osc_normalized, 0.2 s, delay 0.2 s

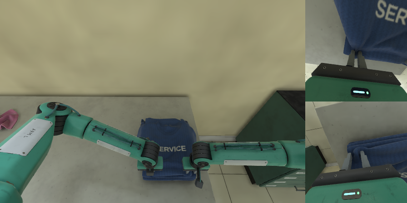R 358 -193 884, 0 0 -100, 0 100 0, 28. L 359 9 885, 0 -1 -100, -1 -100 1, 10. Base. Head 0 46. Camera 135 -2 1614, 70 0 -72, 0 -100 0

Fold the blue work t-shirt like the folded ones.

[-0.004, -0.031, 0.000, 0.000, 0.000, 0.000, 0.22, 0.004, 0.031, -0.003, 0.000, 0.000, 0.000, 0.23, 0.000, 0.000, 0.000, 0.000, 0.000]
